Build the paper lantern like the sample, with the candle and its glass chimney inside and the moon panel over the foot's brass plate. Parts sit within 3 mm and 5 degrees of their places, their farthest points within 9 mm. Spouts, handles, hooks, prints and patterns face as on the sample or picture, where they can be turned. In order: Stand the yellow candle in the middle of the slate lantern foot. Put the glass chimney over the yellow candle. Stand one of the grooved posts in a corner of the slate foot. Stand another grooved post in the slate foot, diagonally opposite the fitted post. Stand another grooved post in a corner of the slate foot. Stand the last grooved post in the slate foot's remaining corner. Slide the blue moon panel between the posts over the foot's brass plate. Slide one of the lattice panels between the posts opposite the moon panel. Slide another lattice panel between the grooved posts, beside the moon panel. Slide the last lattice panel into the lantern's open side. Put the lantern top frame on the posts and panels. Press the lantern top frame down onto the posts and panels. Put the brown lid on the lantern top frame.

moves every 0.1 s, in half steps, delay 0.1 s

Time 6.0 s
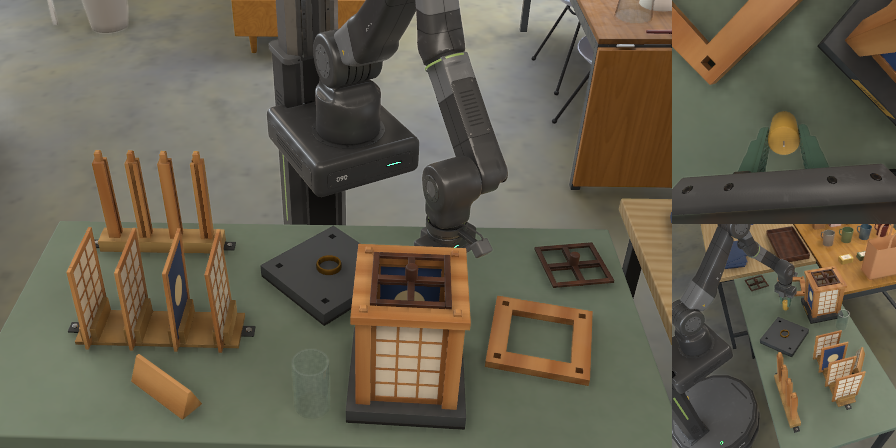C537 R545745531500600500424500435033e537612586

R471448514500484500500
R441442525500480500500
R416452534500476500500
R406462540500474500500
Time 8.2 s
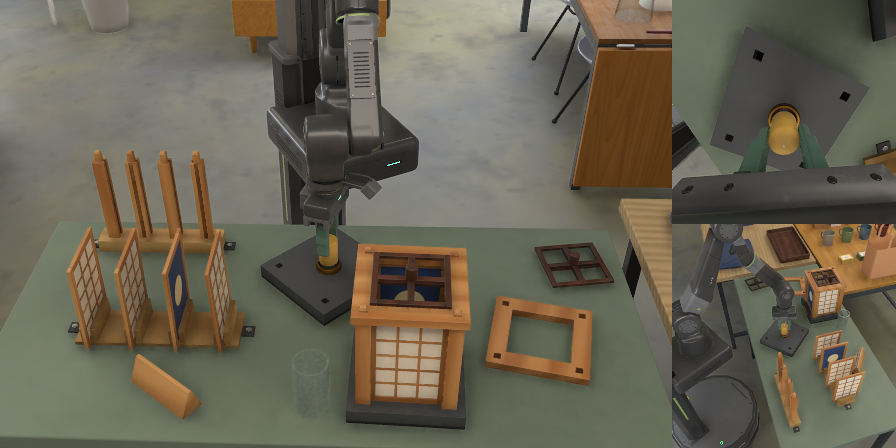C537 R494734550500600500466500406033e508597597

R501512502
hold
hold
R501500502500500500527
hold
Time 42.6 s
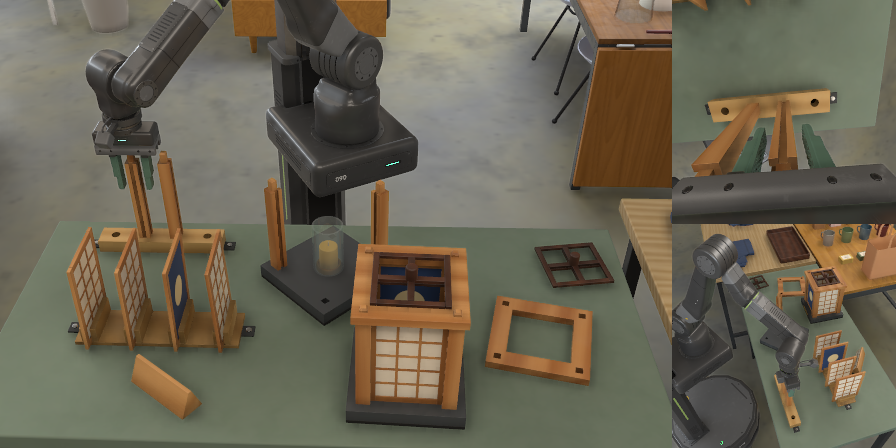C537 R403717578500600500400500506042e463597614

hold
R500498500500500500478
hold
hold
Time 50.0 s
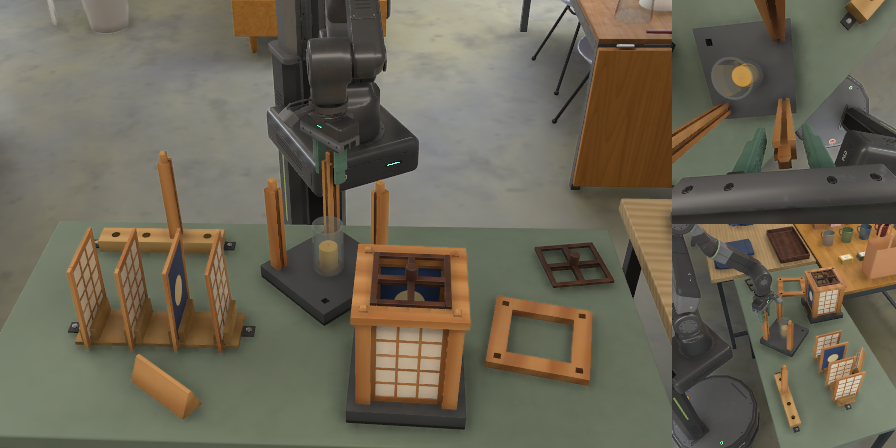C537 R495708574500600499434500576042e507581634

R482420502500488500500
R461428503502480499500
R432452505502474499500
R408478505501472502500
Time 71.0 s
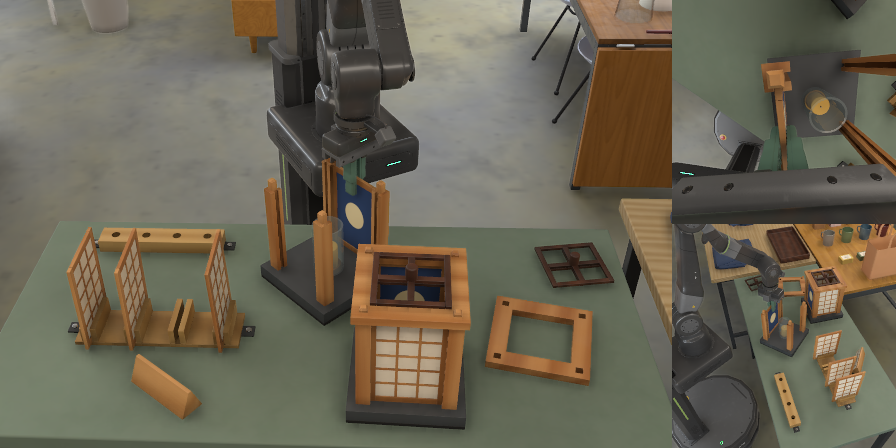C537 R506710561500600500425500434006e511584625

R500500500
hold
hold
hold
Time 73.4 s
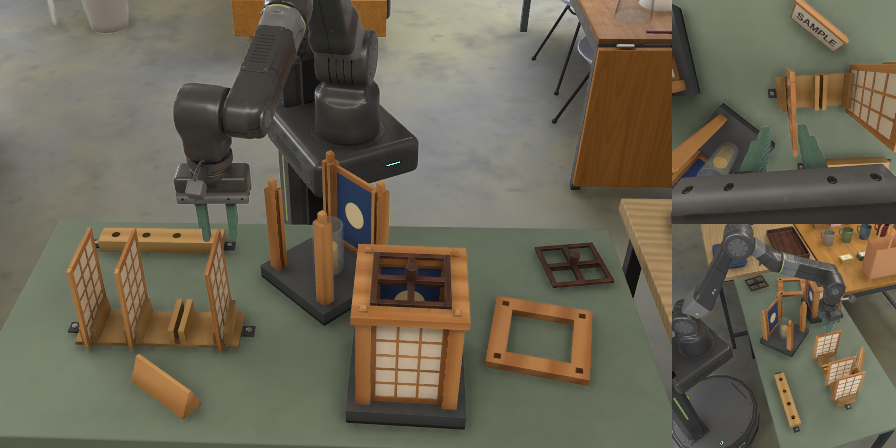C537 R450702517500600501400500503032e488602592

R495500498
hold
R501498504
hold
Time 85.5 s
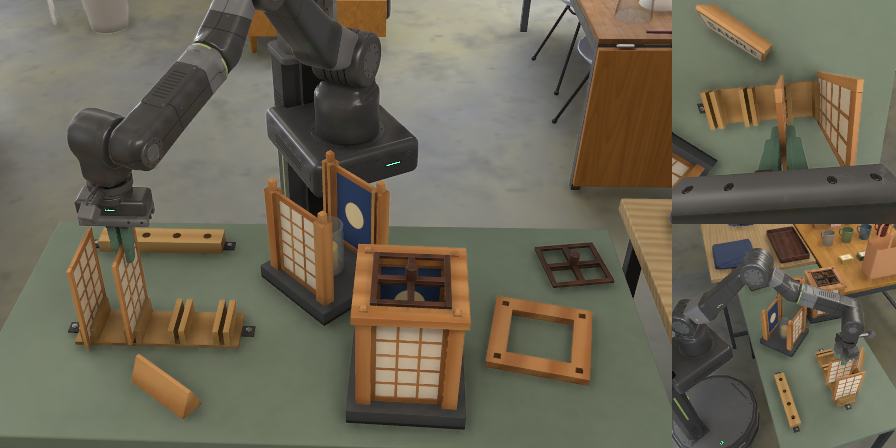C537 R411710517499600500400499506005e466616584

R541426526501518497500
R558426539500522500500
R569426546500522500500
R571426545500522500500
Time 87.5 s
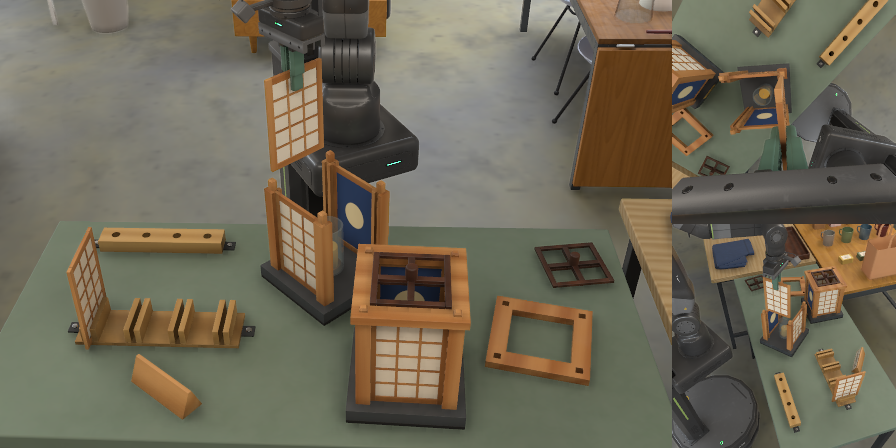C537 R482658562500600500433500575005e504579650

hold
hold
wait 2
R500500500
R499500498
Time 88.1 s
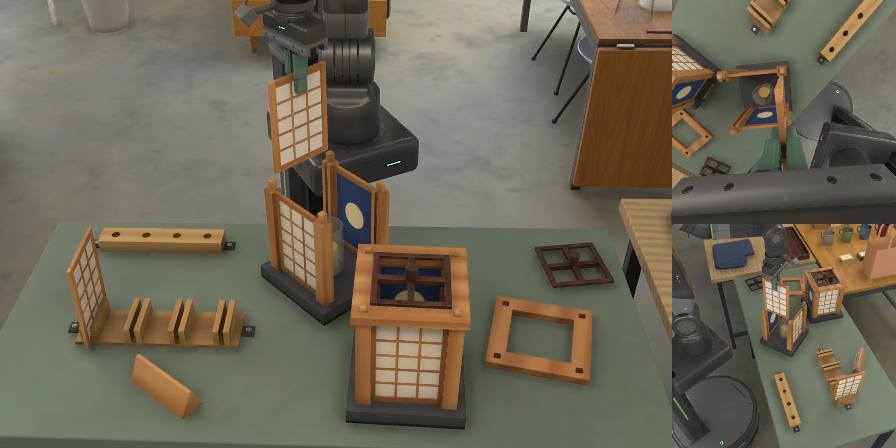C537 R483659562500600500434500575005e504579650

hold
hold
hold
R501506502
R501516504
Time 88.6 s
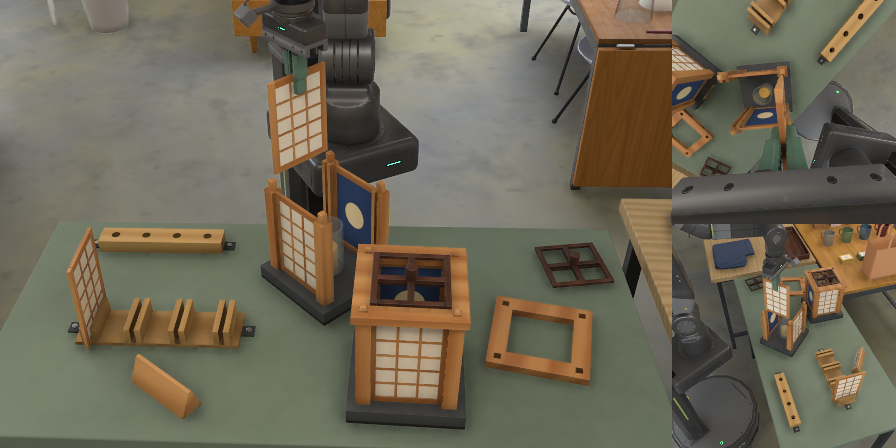C537 R483659562500600500434500575005e504579650

R501524502
R501528502
R501530502
R501526502
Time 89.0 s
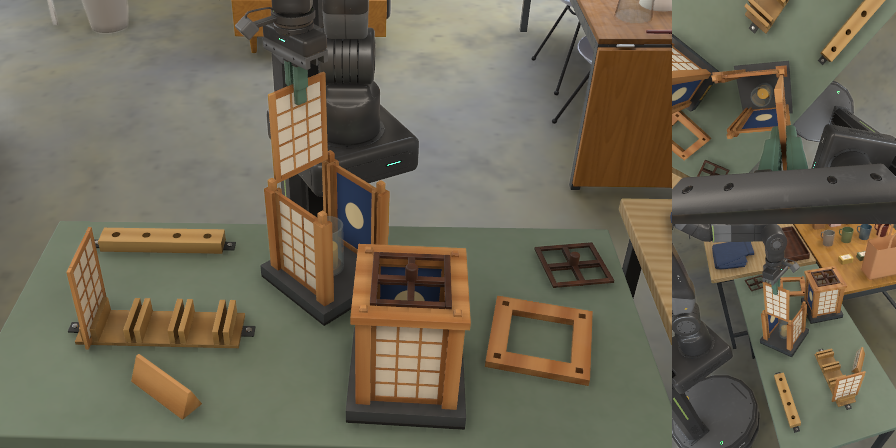C537 R483665562500600500434500575005e504579648

R501514502
hold
hold
R502528499500500500509
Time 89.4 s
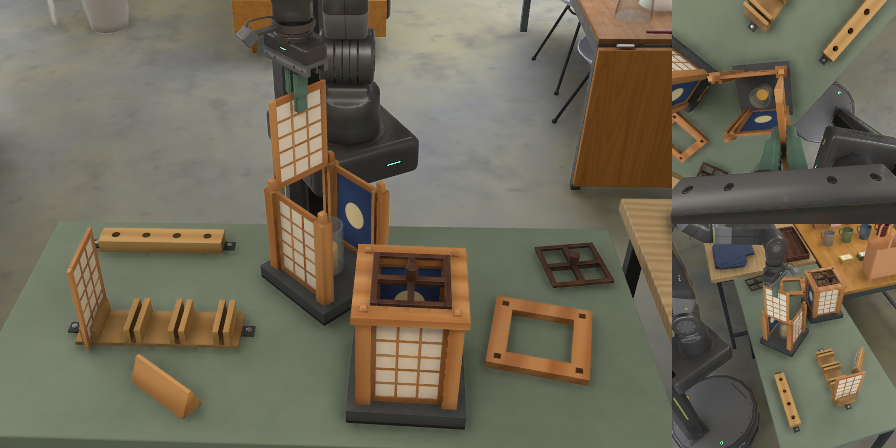C537 R482667562500600500434500575005e504579647

R502560499
R500582500
R501592502
R501598502
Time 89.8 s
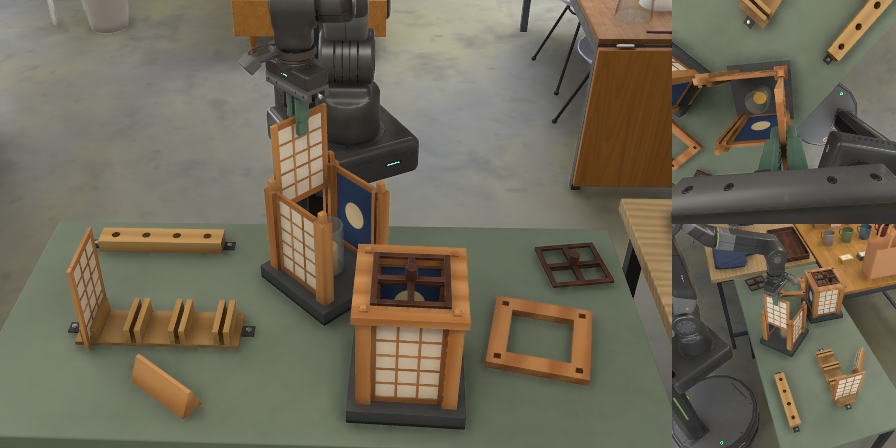C537 R482681562500600501434500575006e504580643

R503596501
R501590502
R501580502
R501558502
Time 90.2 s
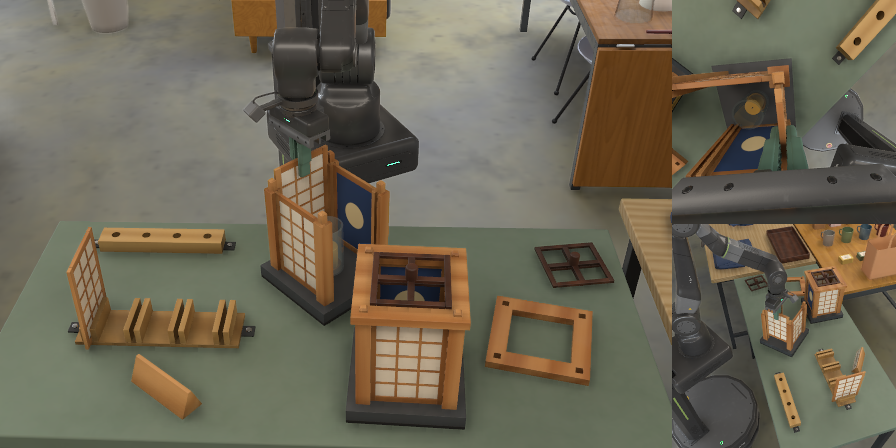C537 R483702562500600501434500575006e503582630

R501536502
R501520502
R501510502
R501504502
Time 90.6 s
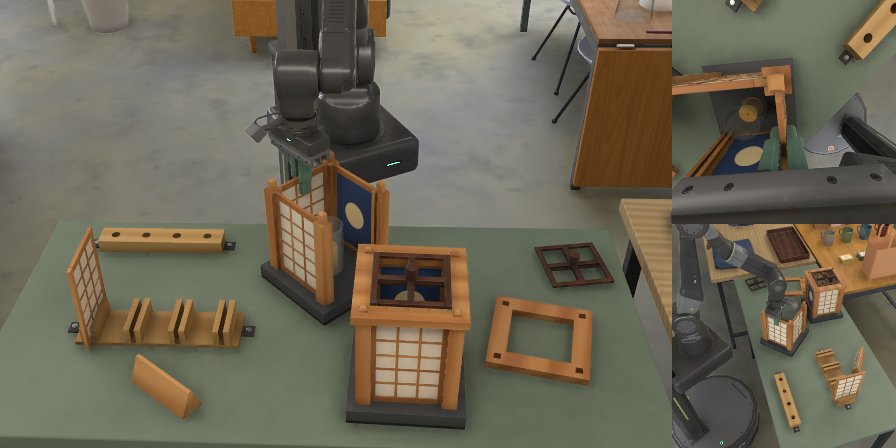C537 R483710562500600500434500575006e503584623

hold
hold
R500502500500500500526
hold
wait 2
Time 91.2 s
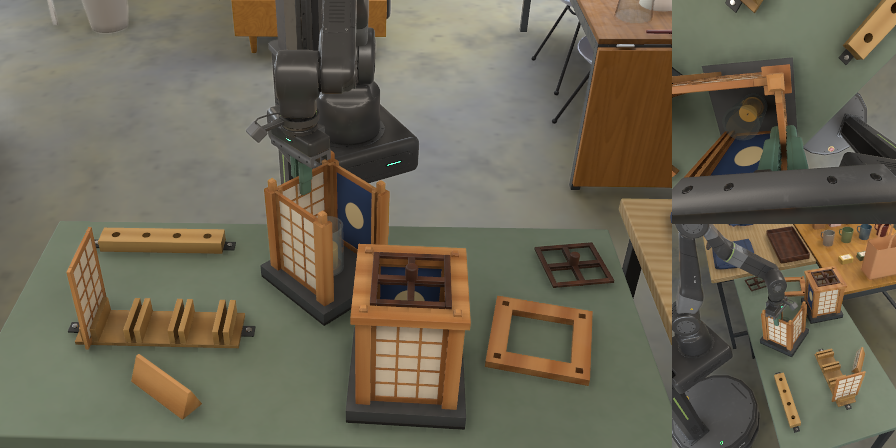C537 R483710562500600500434500575007e503584623

R501500502
hold
hold
hold
R501470502
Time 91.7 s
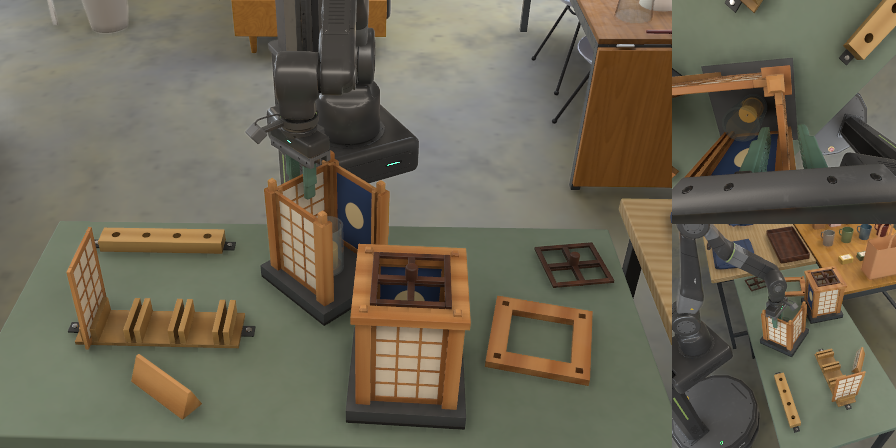C537 R483710562500600500434500575032e503584623

R498440501500498500500
R483420493500490500500
R464418483500482500500
R439436473500478500500
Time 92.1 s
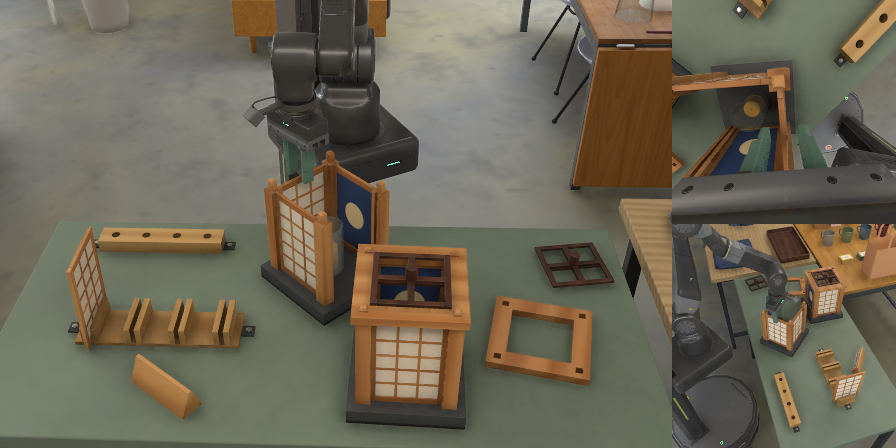C537 R481699562500600500432500573032e503582630

R420462465500476500500
R409484458500478500500
R406498457500478500500
R406508457501478502500
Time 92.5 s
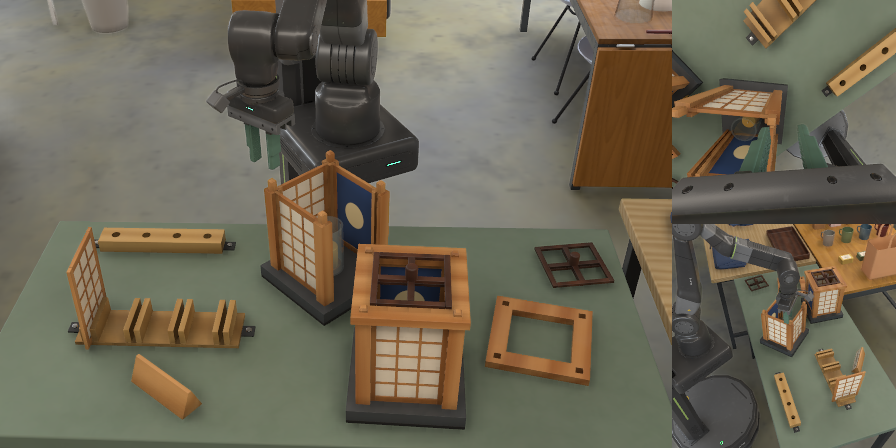C537 R465690554501600500420501560032e498584626

R408512456499478503500
R409514458498478501500
R407516459500478500500
R407516459501480502500
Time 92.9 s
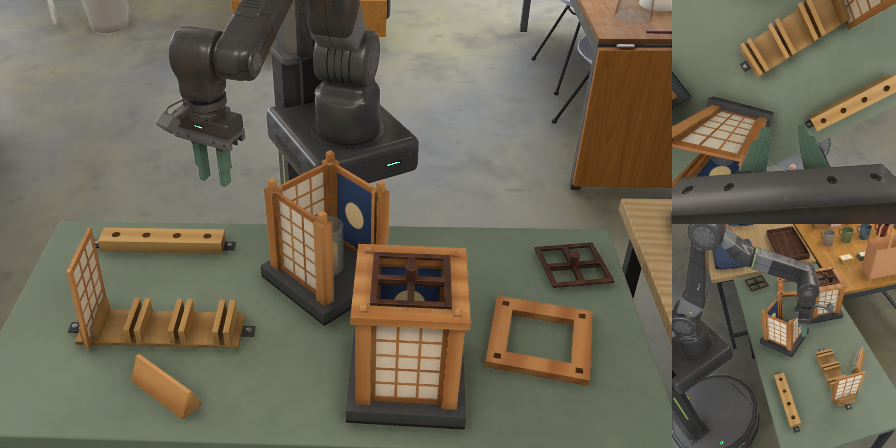C537 R444692544501600500411501546032e488590613

R409516458499480503500
R410514460499478503500
R410514460498478501500
R409516458498478501500
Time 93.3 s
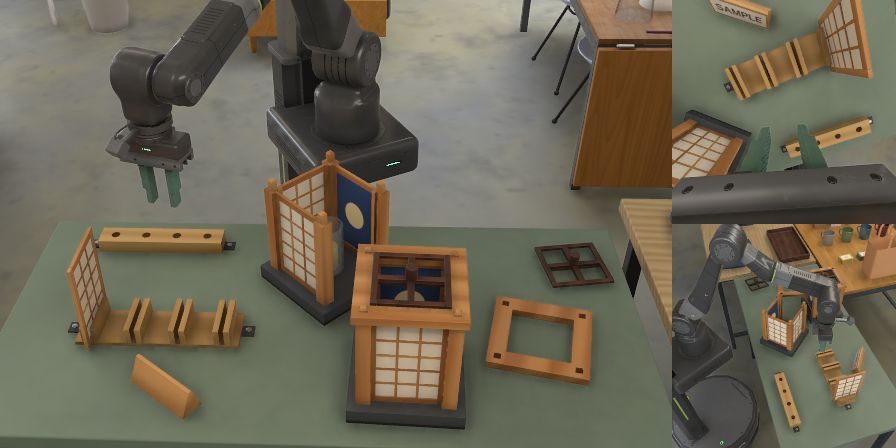C537 R424696534500600500405500531032e476599600

R407516459500478500500
R410516460501480502500
R416516462499480503500
R434516470498484501500
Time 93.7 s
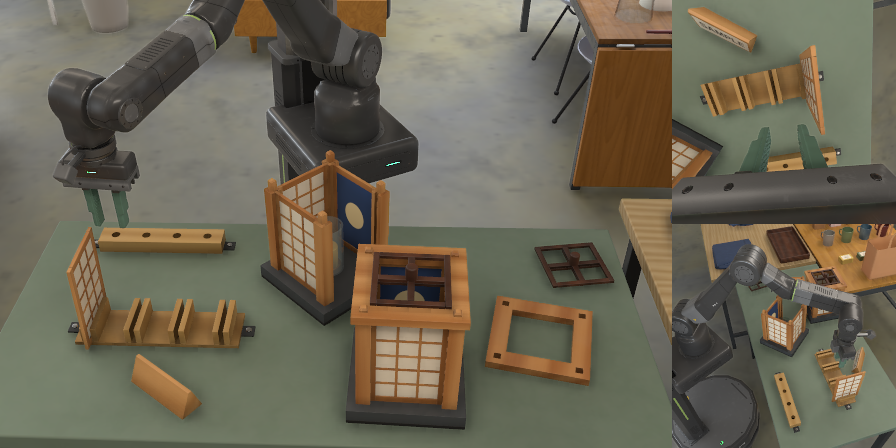C537 R403700524501600501401500515032e463614589

R453512481498490501500
R476506492498494501500
hold
hold
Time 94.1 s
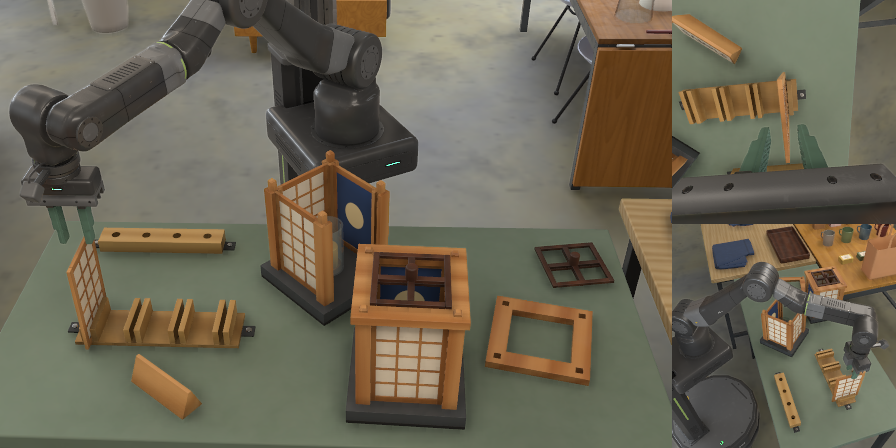C537 R392703519501600500400501505032e456624584

hold
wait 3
R501496502
hold
hold
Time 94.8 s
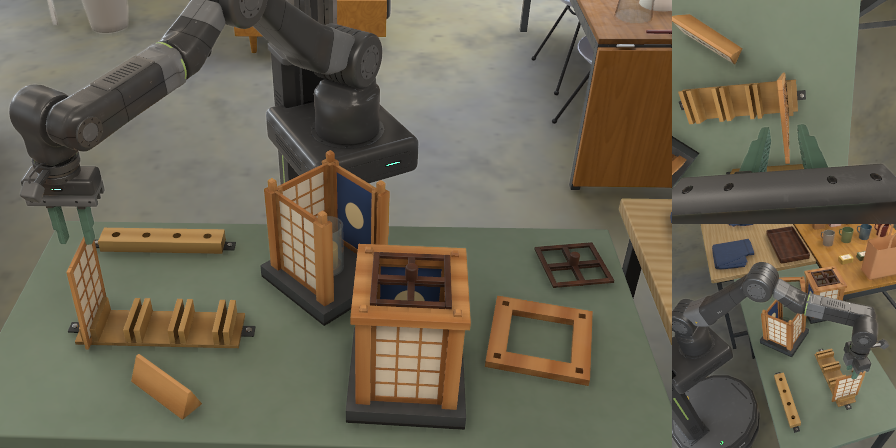C537 R392703519500600500400500505032e456624584

hold
R503522501
R500546500
R500552500
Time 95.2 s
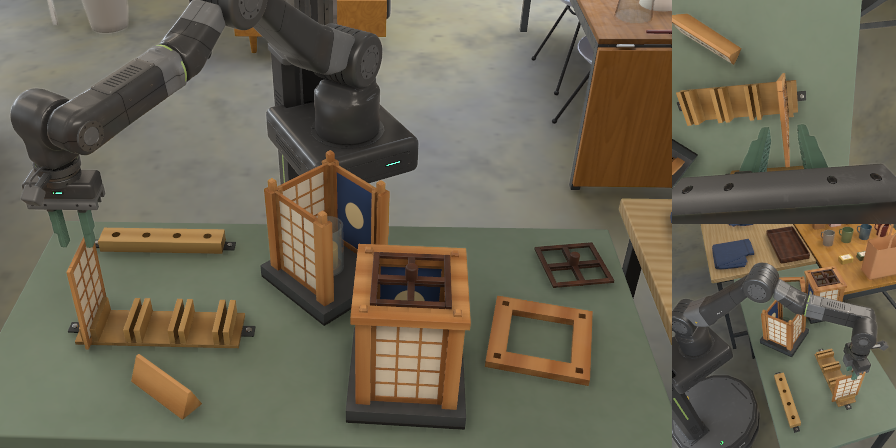C537 R392706519500600500400500505032e455624583

R501544502501500502468
R503530503
R503514503500500500500
hold
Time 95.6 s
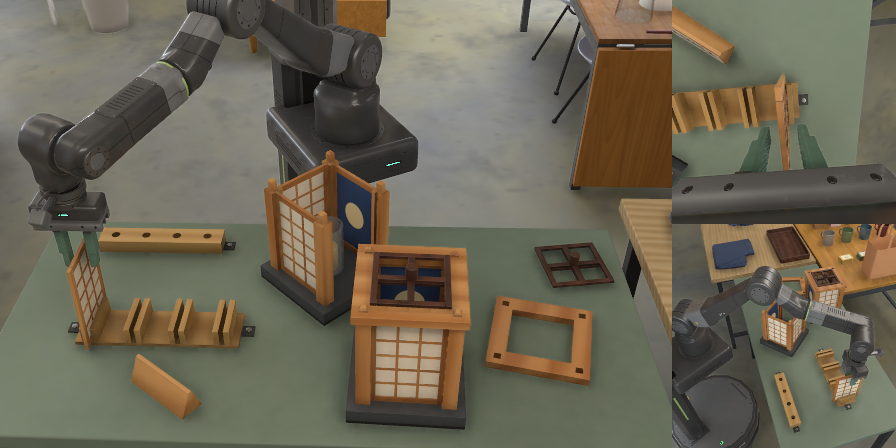C537 R392715518500600500400500505030e455627582

hold
hold
hold
hold
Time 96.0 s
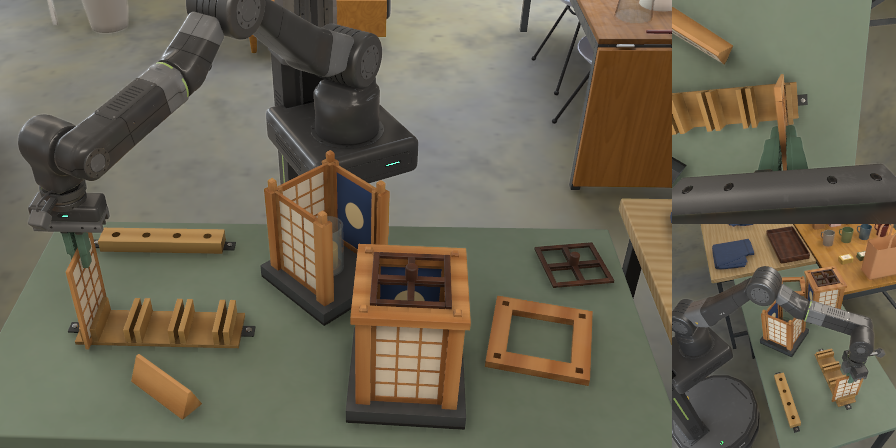C537 R392715519499600500400499505005e454628582

hold
R503474501499500498504
R505452502
R514436504499506498500
R528434507499510498500
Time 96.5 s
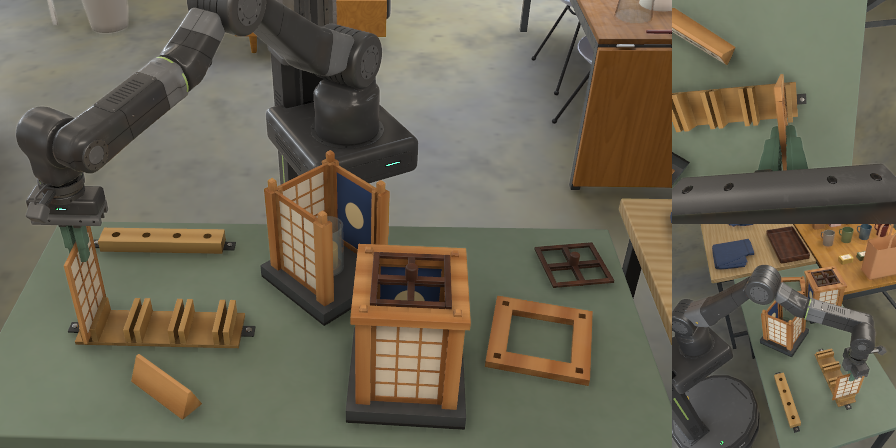C537 R392710518499600500400499505005e455626582

R555434510499514496500
R577440515499518498500
R593440516502520499500
R595442517502518499500
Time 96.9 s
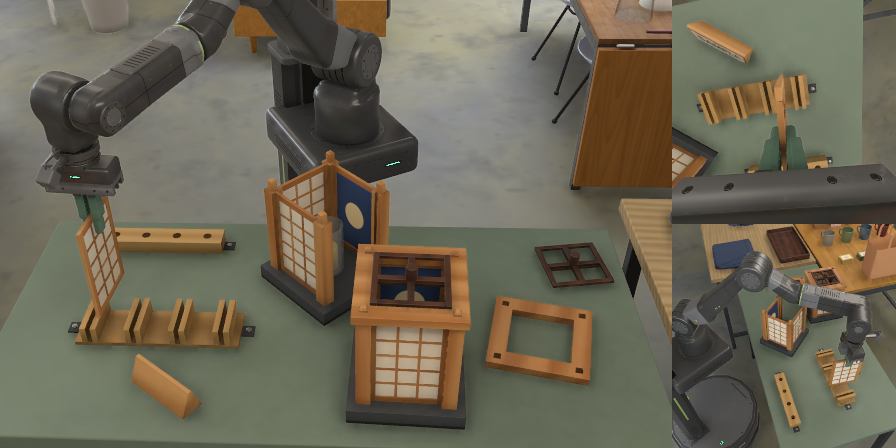C537 R403697520500600499401500516005e463615588

R593442518500518500500
R593442516500518500500
R593442516500518500500
R593444518501518497500
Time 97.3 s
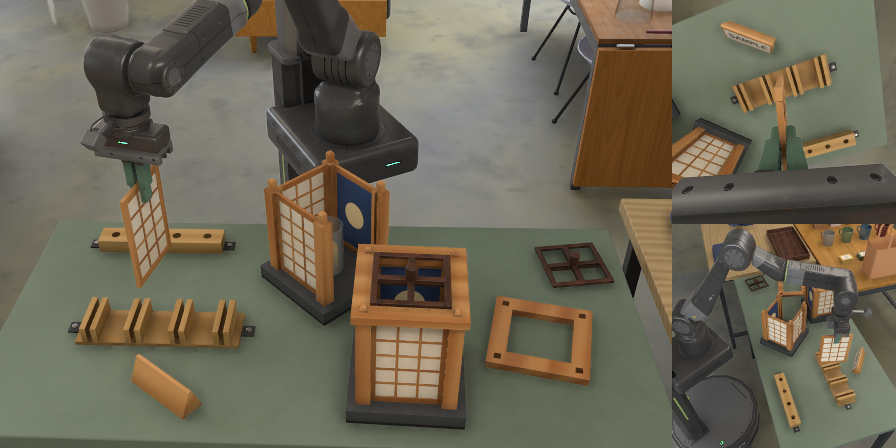C537 R423684524500600500405500530005e476602597

R593442518501518497500
R593442516500518500500
R595442516500518500500
R595444517500520500500
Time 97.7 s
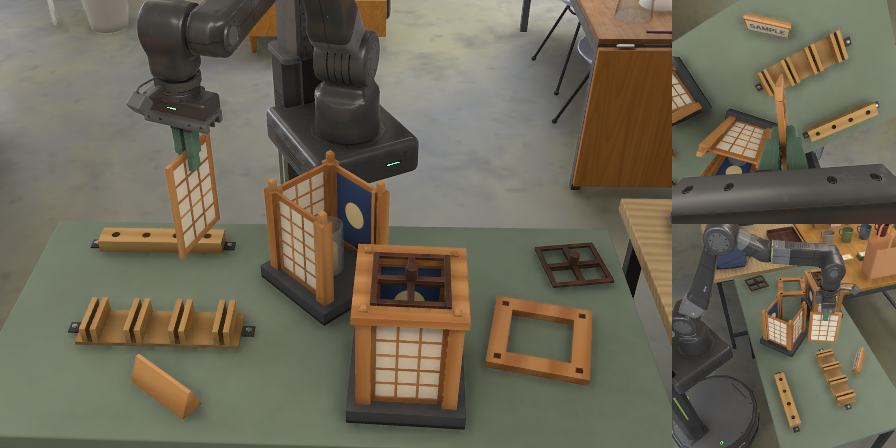C537 R444672527500600500410500543005e488593606

R595448517499520498500
R597454517499518498500
R602464519500518500500
R604474519500518500500
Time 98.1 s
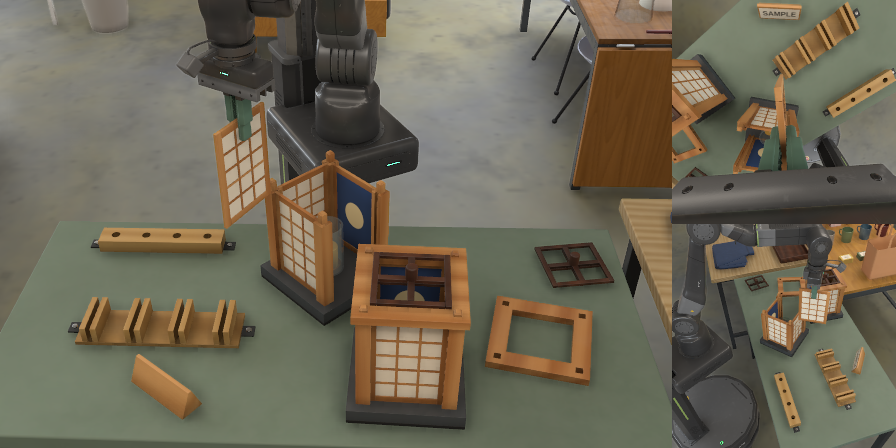C537 R465661531500600500417500556005e497587616

R607480520501518497500
R607482520501518497500
R606488518500518500500
R600496518500518500500
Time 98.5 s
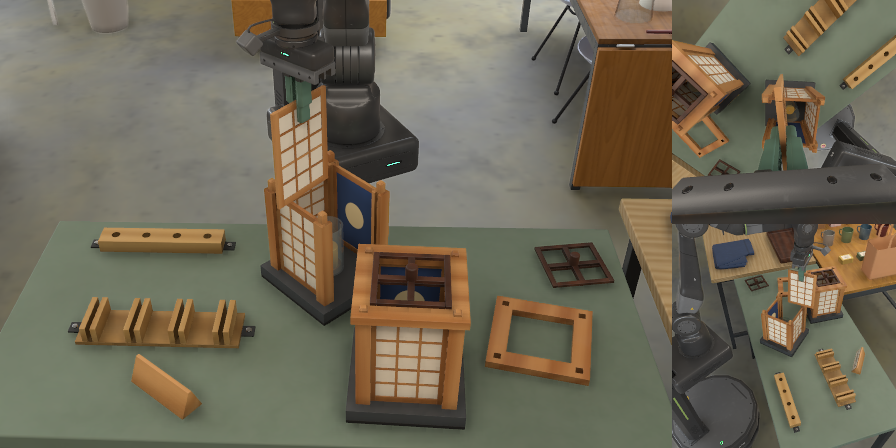C537 R488656535500600500425500567005e505584625

R575512514499514498500
R548524509499512498500
R523518505
hold
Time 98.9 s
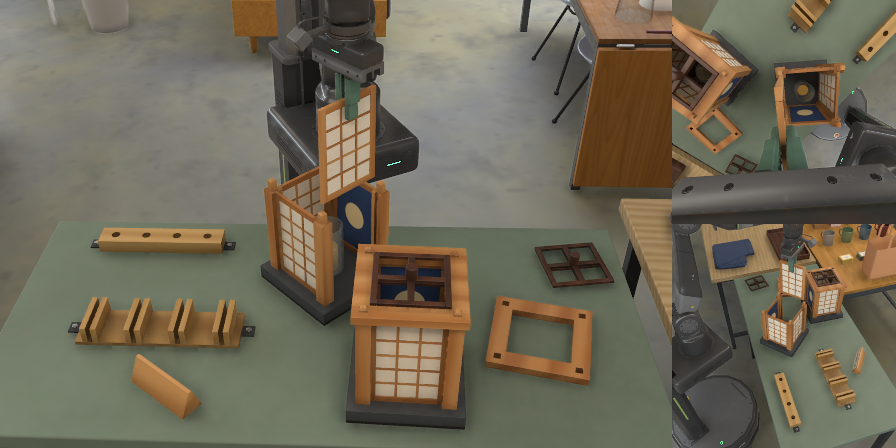C537 R504658537500600500434500575005e509583628

hold
hold
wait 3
R499500503
hold
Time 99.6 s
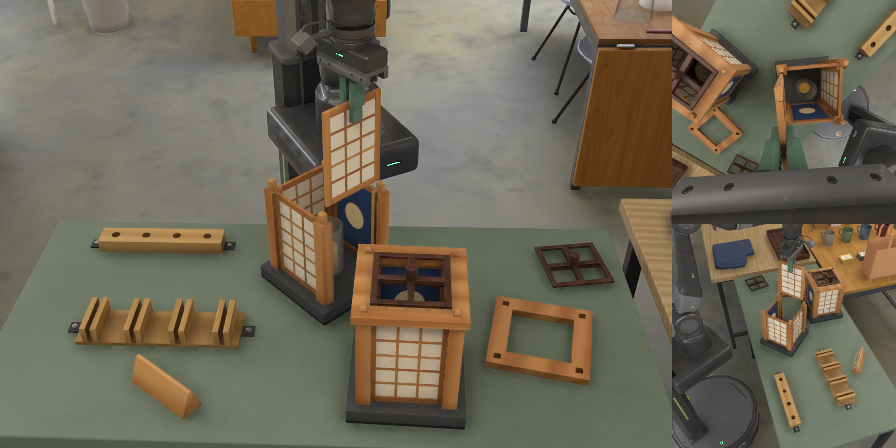C537 R505659538500600500434500575005e509583629

R499498503
hold
hold
R501506502
R501512502500502500500
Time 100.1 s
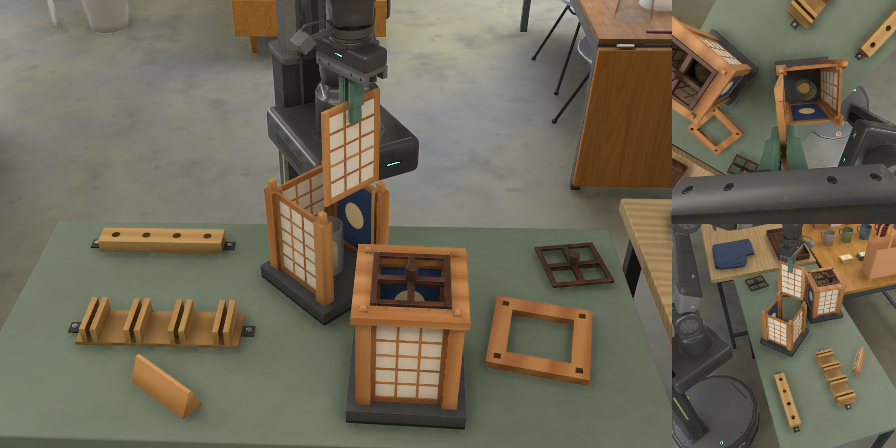C537 R505659538500600500434500575005e509583629

R501522502
R499530503
R499530503
R501524502
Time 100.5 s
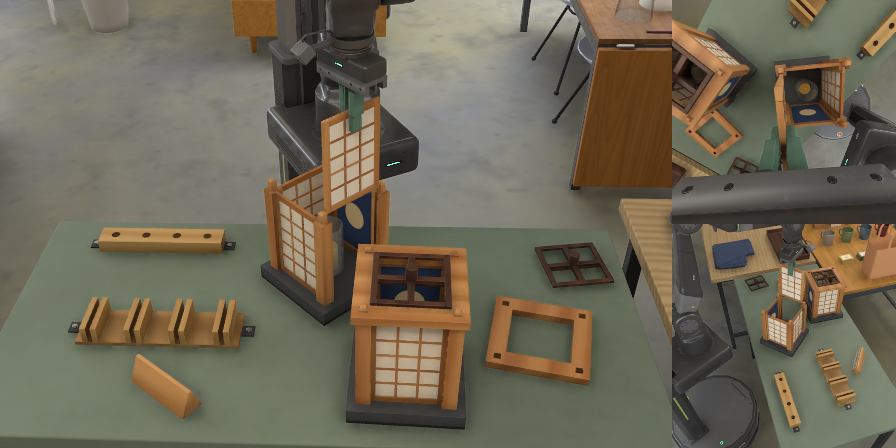C537 R505664538500600500435500576005e509583627

R501514502
hold
hold
R501528502500500500509
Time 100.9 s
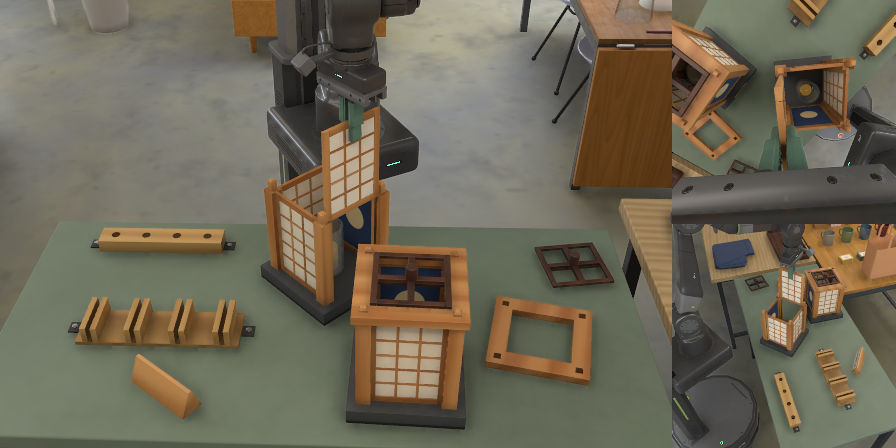C537 R505667538500600500435500576005e509583627

R501560502
R501582502
R501590502
R501596502
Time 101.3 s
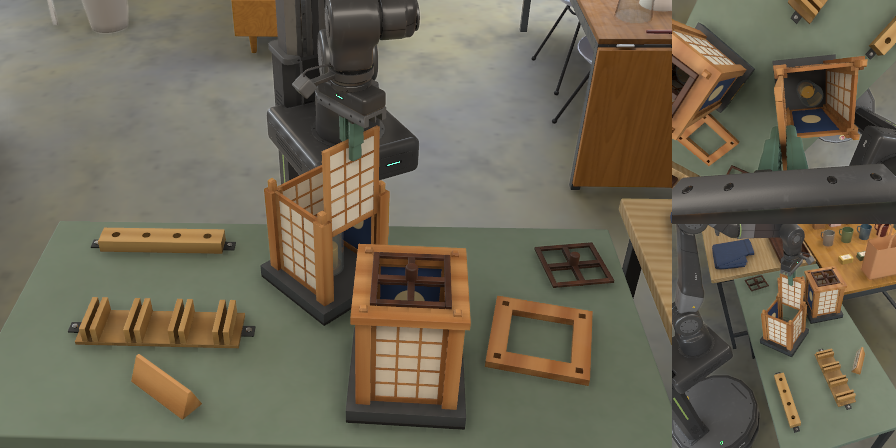C537 R505679538500600500435500576006e509585623

R499596503
R499590504
R501578504
R501558502
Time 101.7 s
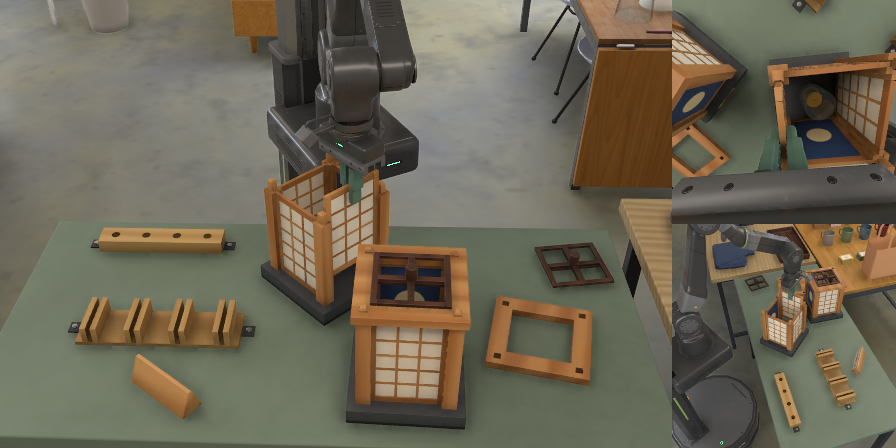C537 R505700538500600500435500576006e511588613

R501538502500498500500
R499520503
R499510503
hold
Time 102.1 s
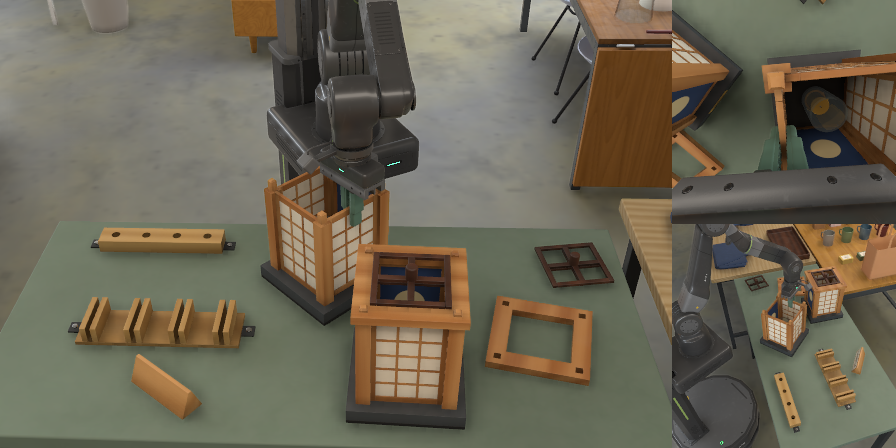C537 R505710538500600501434500575006e511591608

hold
R501502502500500500526
hold
hold
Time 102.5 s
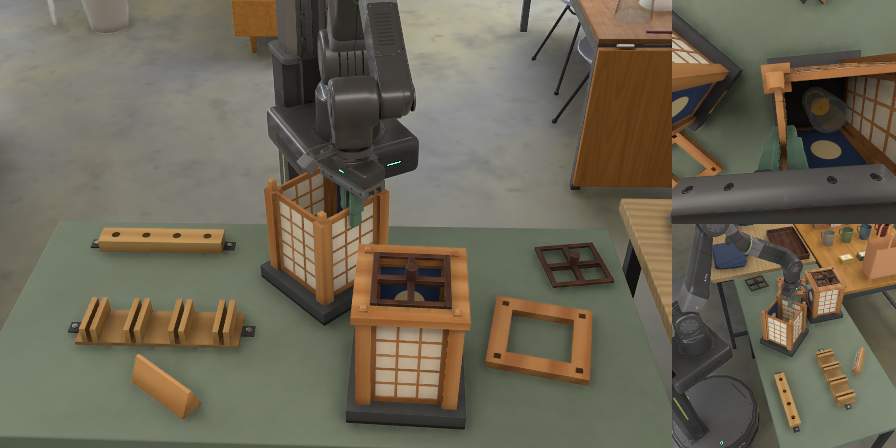C537 R505710538500600500434500575008e512591608

hold
hold
hold
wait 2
R501470502500500500525
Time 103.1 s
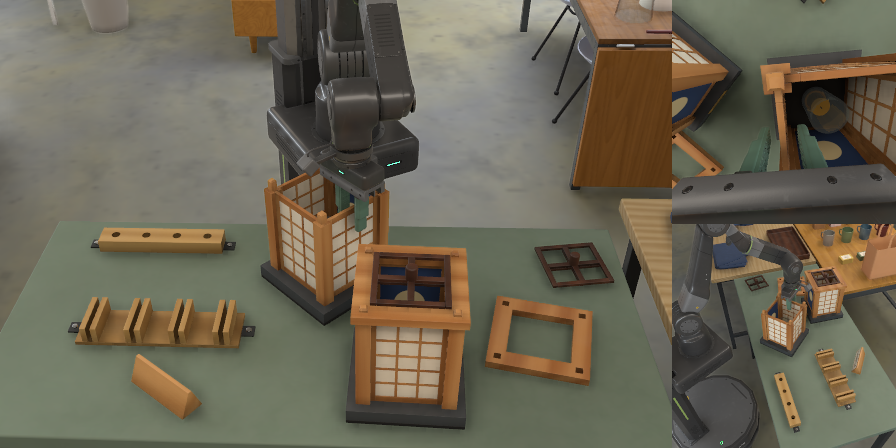C537 R505710538500600500434500575032e512591607

R504442501500498500500
R523430494500492500500
R547436483500486500500
R570460471500482500500
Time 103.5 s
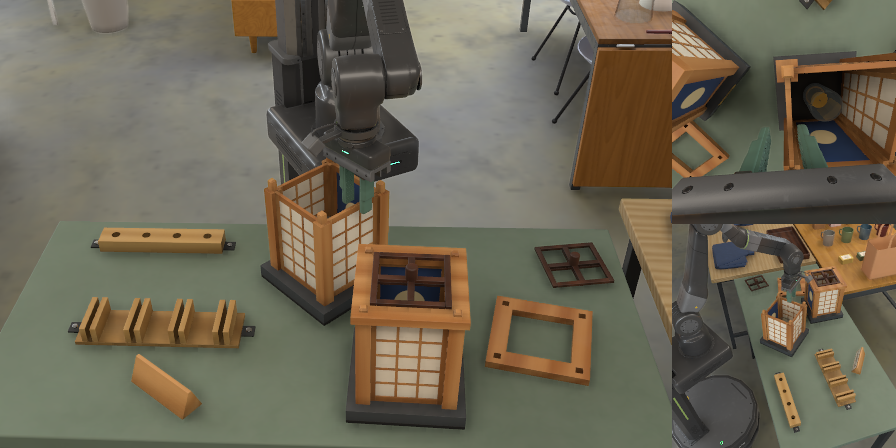C537 R508699536500600500431500573032e512589612

R587488465500482500500
R591512464500482500500
R589526464500482500500
R587534463500482500500
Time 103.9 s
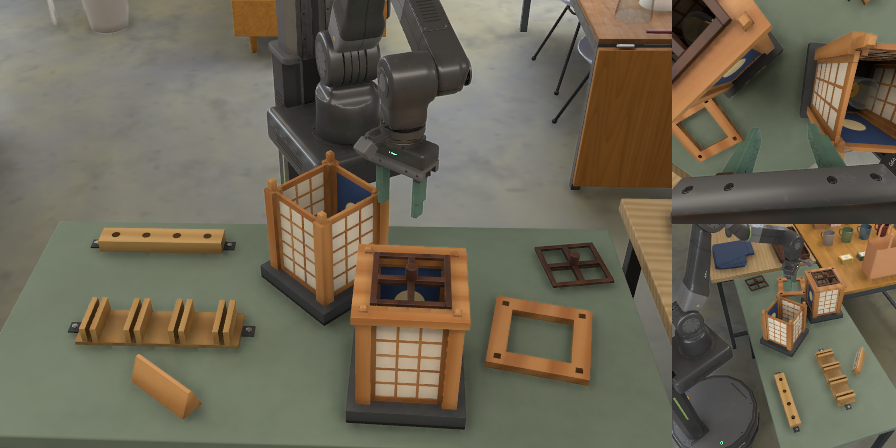C537 R527697529500600501422499562057e518591609

R587538463497482499500
R585538466497482499500
R584538468499482498500
R584538466500482500500
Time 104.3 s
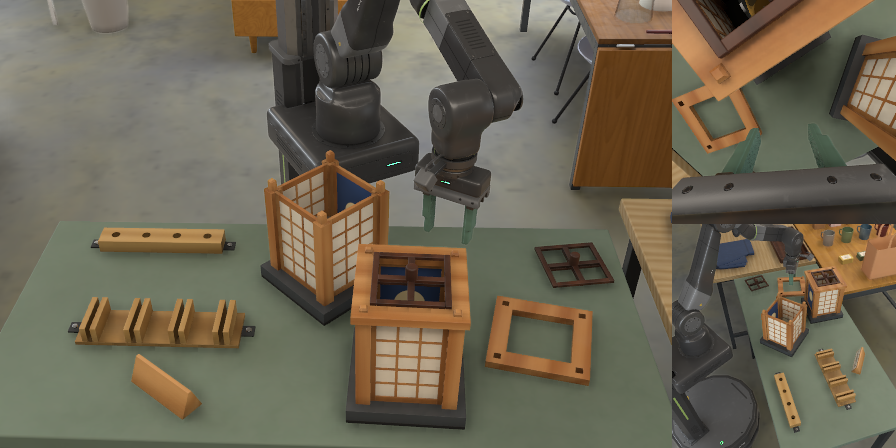C537 R546706520500600500414500551057e529598600

R581542465500482500500
R568560472499482498500
R550576480499482498500
R533586486499484498500
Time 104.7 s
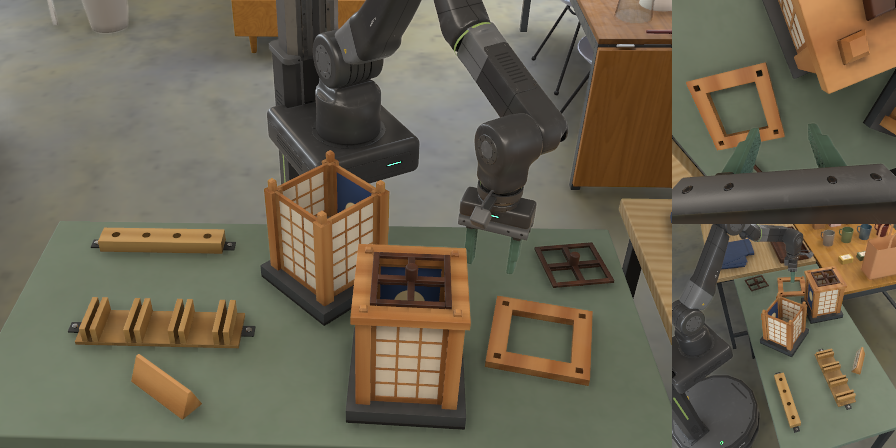C537 R563718514500600501408499538057e540609590

R525586491497484499500
R519570493498486501500
R513548495500492500500
R506524498499496498500
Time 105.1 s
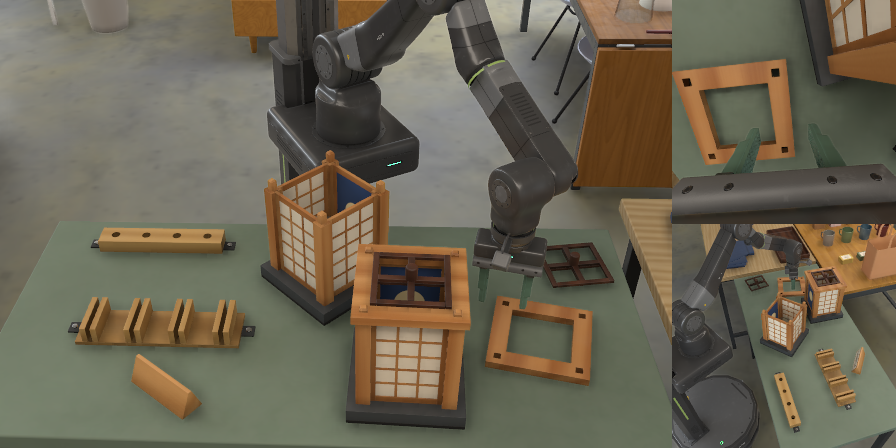C537 R568735511499600500404499528057e546619583

hold
hold
hold
hold
R499526503
